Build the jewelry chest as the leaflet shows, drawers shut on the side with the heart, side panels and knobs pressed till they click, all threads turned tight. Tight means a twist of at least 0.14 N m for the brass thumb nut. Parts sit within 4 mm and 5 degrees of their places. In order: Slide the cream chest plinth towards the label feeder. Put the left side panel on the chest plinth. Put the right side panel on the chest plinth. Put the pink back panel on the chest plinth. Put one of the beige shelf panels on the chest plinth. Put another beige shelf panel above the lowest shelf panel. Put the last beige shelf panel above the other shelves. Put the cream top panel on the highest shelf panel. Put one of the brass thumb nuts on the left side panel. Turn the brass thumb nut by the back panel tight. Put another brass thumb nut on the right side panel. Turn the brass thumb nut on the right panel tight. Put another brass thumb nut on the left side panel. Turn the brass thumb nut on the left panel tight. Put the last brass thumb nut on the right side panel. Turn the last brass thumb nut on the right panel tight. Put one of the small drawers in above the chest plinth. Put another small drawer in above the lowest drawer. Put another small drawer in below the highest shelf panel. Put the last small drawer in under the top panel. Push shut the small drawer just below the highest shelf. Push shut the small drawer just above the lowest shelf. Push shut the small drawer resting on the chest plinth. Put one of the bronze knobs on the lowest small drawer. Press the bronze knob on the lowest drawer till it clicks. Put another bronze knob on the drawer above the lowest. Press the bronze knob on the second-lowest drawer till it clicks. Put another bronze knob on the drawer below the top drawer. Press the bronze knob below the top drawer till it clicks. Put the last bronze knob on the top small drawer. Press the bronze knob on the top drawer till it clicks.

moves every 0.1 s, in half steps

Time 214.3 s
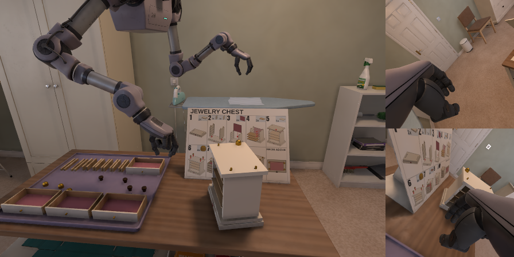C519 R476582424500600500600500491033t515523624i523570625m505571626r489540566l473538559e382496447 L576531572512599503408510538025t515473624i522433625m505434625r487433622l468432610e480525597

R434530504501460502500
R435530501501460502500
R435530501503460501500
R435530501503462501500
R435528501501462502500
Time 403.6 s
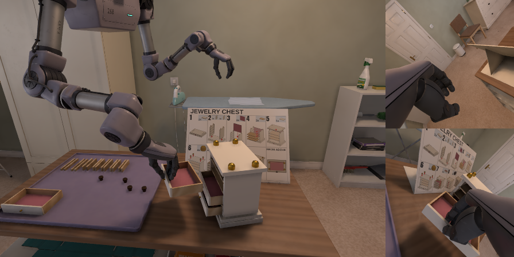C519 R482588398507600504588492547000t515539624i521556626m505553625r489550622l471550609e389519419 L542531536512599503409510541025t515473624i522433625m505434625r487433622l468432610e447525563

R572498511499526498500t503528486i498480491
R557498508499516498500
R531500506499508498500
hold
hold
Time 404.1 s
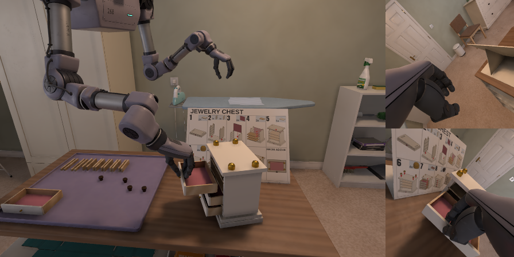C519 R492588399508600503593491537000t515539623i521555626m505553625r489550622l471550609e399523425 L542531536512599502409510541025t515473624i522433625m505434625r487433622l468432610e447525563

hold
hold
hold
R509504500503502496500
R519506501504502495500
R522504502
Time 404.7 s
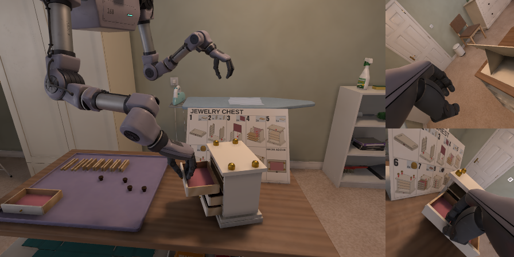C519 R494589399510599504593489536000t515539623i521555626m505553625r489550622l471550609e400523425 L542531536512599502409510541025t515473624i522433625m505434625r487433622l468432610e447525564

R517500502
R513500502
R511500503
R513500502
R514498501
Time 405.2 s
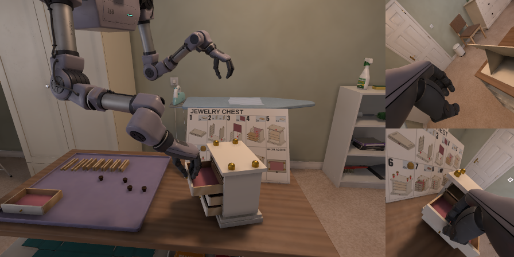C519 R498589400511599505593489536000t515539623i521555626m505553625r489550622l471550609e404523426 L542531536512599502409510541025t515473624i522433625m505434625r487433622l468432610e447525564

hold
R503500501
hold
hold
R514500501502500487500
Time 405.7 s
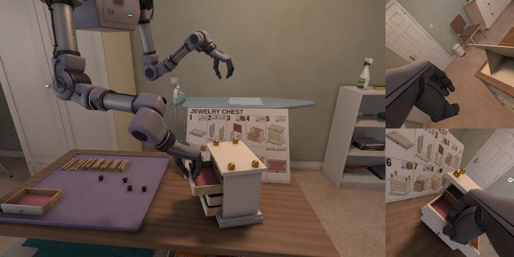C519 R499589400511599505592488536000t515539623i521555626m505553625r489550622l471550609e405523426 L542531536512599502409510541025t515473624i522433625m505434625r487433622l468432610e447525564

R528502505504500478500t502528487
R534502504505500470500
R533502507505500468500
R527502504505500468500
R520502503505500470500
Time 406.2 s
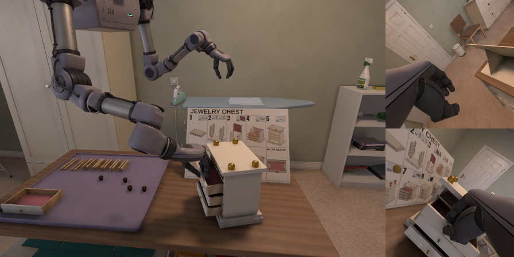C519 R508590402537593509586463535000t515540623i521556626m505554625r489551622l471550609e406522424 L542531536512599502409510541025t515473624i522433625m505434625r487433622l468432610e447525564

R512500501503500480500
R504498500502500492500
Rt502526487r501492496
hold
R500500500t501520491i499484493m500493496r501494497
Rt500507498i500494498m500498499r500498499
Rt500499500i500501500m500501500r500501500
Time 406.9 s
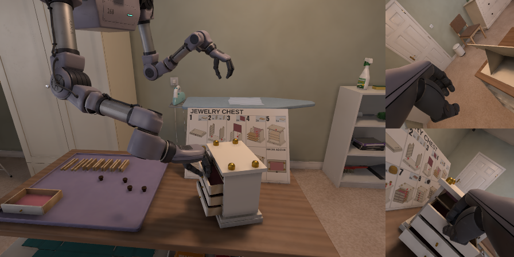C519 R509590402542590510584457534001t515539623i521557626m505554626r489552622l471550609e407522423 L542531536512599502409510541025t515473624i522433625m505434625r487433622l468432610e447525564

Rl500501500
Rt500499500m500501500r500501500l500502500
Ri500500499
Rt500498500i500503500m500503500r500503500l499504500
Rt500493500i501507499m500507499r499507499l498507500
Rt500492500r499507499l498511500
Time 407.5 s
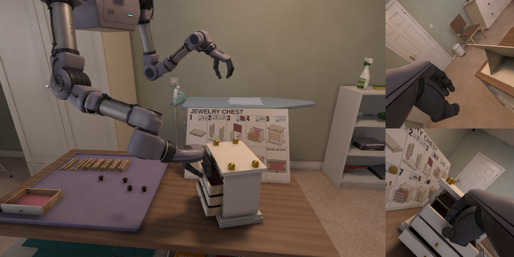C519 R509590402542590510583457534009t515535624i522561626m505558625r488556622l470555609e406522422 L542531536512599502409510541025t515473624i522433625m505434625r487433622l468432610e447525564

Ri500502500r499507499
R503494501t500499501i500499500m500505501
R500480500r500502500
R493462499m500505501
R470456495493494504500m500504501
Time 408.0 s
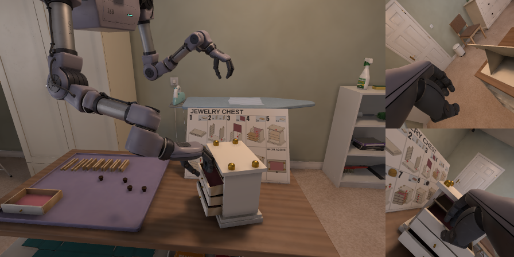C519 R508586401542590510583457534018t515530625i522563625m505563625r488563621l469563609e403522422 L542531536512599502409510541025t515473624i522433625m505434625r487433622l468432610e447525564

R443464495487488509500m500501500
R419496493486484512500m500498500
R405526492484482513500
R398536491484482513500
R393532491486480512500
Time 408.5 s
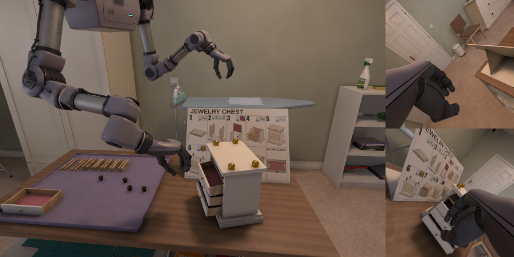C519 R489585400533594503582469549017t515531625i522563625m505563626r488563621l469563609e386519419 L542531536512599502409510541025t515473624i522433625m505434625r487433622l468432610e447525564

R396530492488480511500
R392530492486478512500
R391528495488478511500
R392524494491478512500
R390524493491478512500
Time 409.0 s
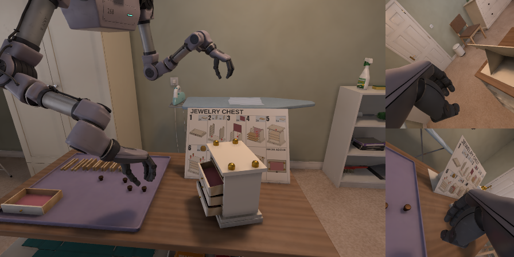C519 R458594398522597497572486568017t515531625i522563625m505562626r488563621l469563609e369511413 L542531536512599502409510541025t515473624i522433625m505434625r487433622l468432610e447525564

R391522495490476510500
R391518495491476509500
R388516494492474511500
R388514494493474513500
R392514497494476510500
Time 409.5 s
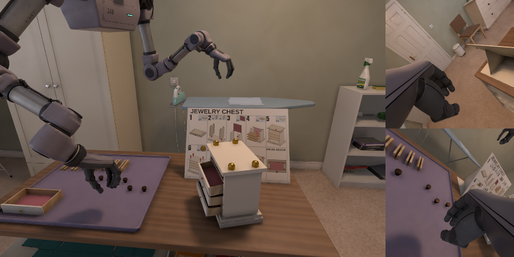C519 R428598396514599493555498583017t515531625i522563625m505562626r488563621l469563609e356500407 L542531536512599502409510541025t515473624i522433625m505434625r487433622l468432610e447525564

R389512496496474509500
R386510495496474509500
R391506495498474508500
R389504496498472510500
R389502496498470510500
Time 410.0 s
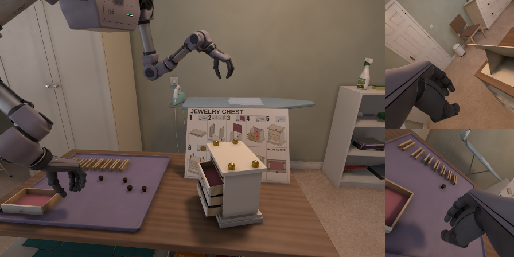C519 R398601395509599492534504594017t515531625i522563625m505562626r488563621l469563609e347488402 L542531536512599502409510541025t515473624i522433625m505434625r487433622l468432610e447525564

R387502497500470509500
R387500497503470510500
R389500496505470509500
R393498496505468509500
R401500497506468508500
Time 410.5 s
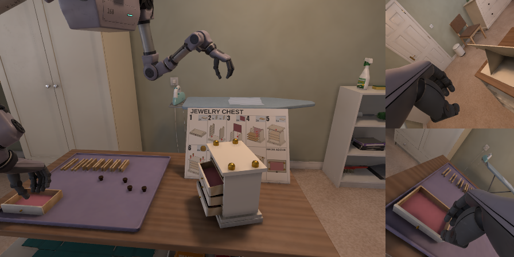C519 R369601395503600496506504600017t515531625i522563625m505562626r488563621l469563609e343481401 L542531536512599502409510541025t515473624i522433625m505434625r487433622l468432610e447525564

R426518497506472508500
R459538499506480506500
R486532503
R498514501
hold
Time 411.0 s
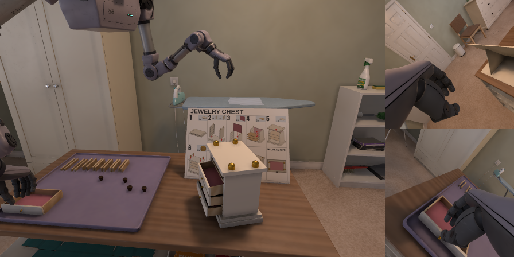C519 R358606395500600500490500600017t515531625i522563625m505562626r488563621l469563609e345488405 L542531536512599502409510541025t515473624i522433625m505434625r487433622l468432610e447525564

R502500499500500500500
hold
hold
R500516500
R502530499
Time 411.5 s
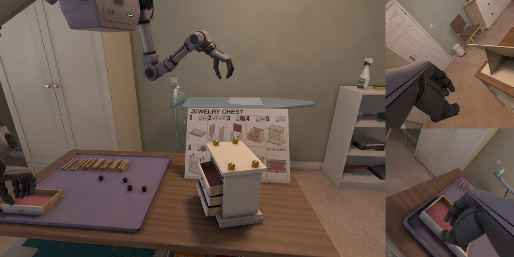C519 R358607394500600500490500600017t515531625i522563625m505562626r488563621l469563609e346489406 L542531536512599502409510541025t515473624i522433625m505434625r487433622l468432610e447525564

R504536503
R500530500
R498524501
R500518500
R502510499
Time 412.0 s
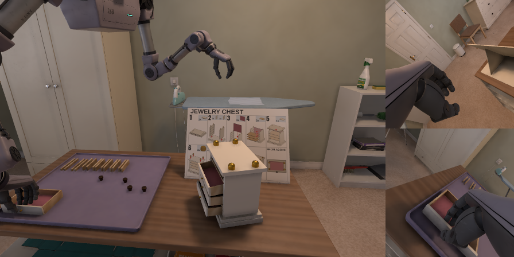C519 R358614395500600500490500600017t515531625i522563625m505562626r488563621l469563609e351498410 L542531536512599502409510541025t515473624i522433625m505434625r487433622l468432610e447525563

R500504500
hold
hold
Rt500503500i500498500m500498500r500499500l500499500
Rt500506500i500495500m500495500r500495500l501496500
Rm500494500
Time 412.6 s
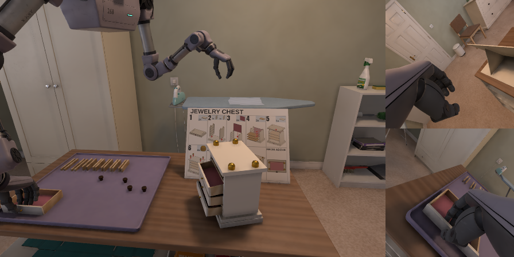C519 R358615395500600500490500600012t515533625i522561625m505560626r488562622l469562609e351498410 L542531536512599502409510541025t515473624i522433625m505434625r487433622l468432610e447525564

Rt500506500i499495500m500494500r500495500l501496500
Rt500505500i499495500m500494500r500495500l501496500
Rt499502500i499494500m500494500r500495500l501496500
Rt500507497i500496498m500499499r501494500l501494500
Rt502520492i499490496m500497497
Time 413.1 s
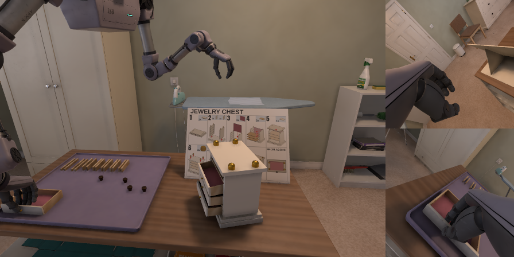C519 R358615395500600500490500600003t515537625i521556626m505553626r489553622l470555609e351498410 L542531536512599502409510541025t515473624i522433625m505434625r487433622l468432610e447525564

Rt504531485i499485493m500494496
Rt504531485i499483492m500492496
R500496500i499482492m500491496r500495498l500498500
R499480498
R504458498
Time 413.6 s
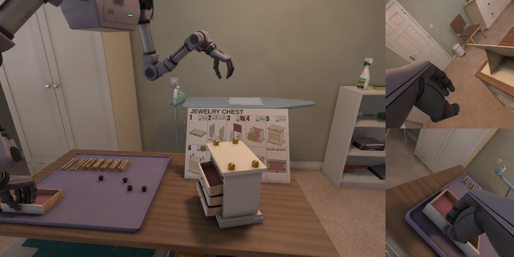C519 R358613395500600500491500600000t515540624i521556626m505554625r489551622l471551609e350496409 L542531536512599502409510541025t515473624i522433625m505434625r487433622l468432610e447525564

R521440498500510500500
R546432500502522499500
R573438501504528498500
R592448503504528498500
R601460502504530498500
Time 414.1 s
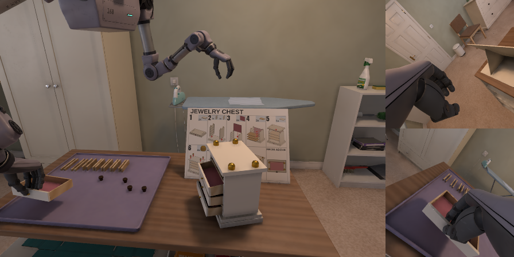C519 R372598394500600501508499600000t515540624i521556626m505554625r489551622l471550609e345480398 L542531536512599502409510541025t515473624i522433625m505434625r487433622l468432610e447525564

R606464502503530496500
R606470502503530496500
R607472501504530498500
R607476501502530499500
R609476500501530497500
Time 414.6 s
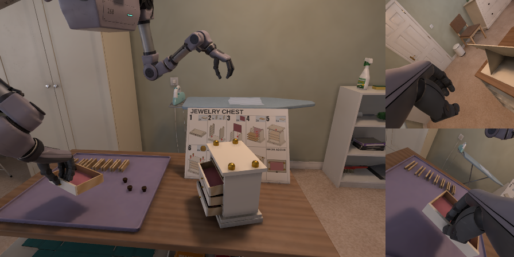C519 R400590395501600502534497594000t515540624i521557626m505554625r489551622l471550609e349479392 L542531536512599502409510541025t515473624i522433625m505434625r487433622l468432610e447525563

R610478502503530496500i498481491m500491495r500494497
R608480503503528496500
R608482503501528497500
R607484501501528497500
R608484503501528497500
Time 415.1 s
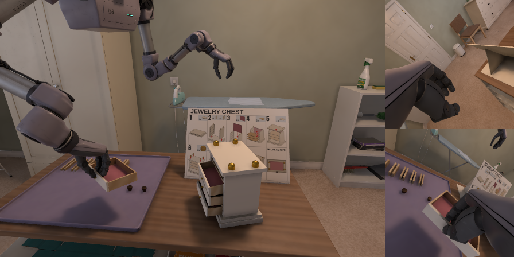C519 R429585395504600503558495581000t515540624i521556625m505554625r489551622l471550609e355489396 L542531536512599503409510541025t515473624i522433625m505434625r487433622l468432610e447525563

R607486504502528499500
R609486505502530499500
R608486503501530497500
R607486504501530497500
R609488505501530497500
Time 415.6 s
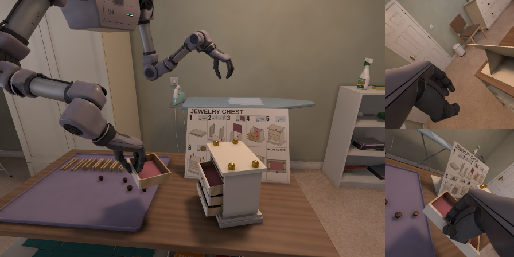C519 R457581396505600504577494563000t515540624i521556625m505554625r489551622l471550609e368507406 L542531536512599503409510541025t515473624i522433625m505434625r487433622l468432610e447525563

R610490507501528497500
R608490506501528497500
R601492507501528497500
R591494508499524498500
R573496509499518498500
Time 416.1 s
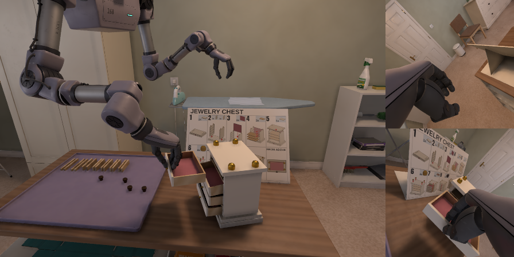C519 R485579398508600504590492542000t515540624i521556625m505554625r489551622l471550609e389520420 L542531536512599503409510541025t515473624i522433625m505434625r487433622l468432610e447525563

R554498507499512498500
R527500504500506500500
R510498502
hold
hold
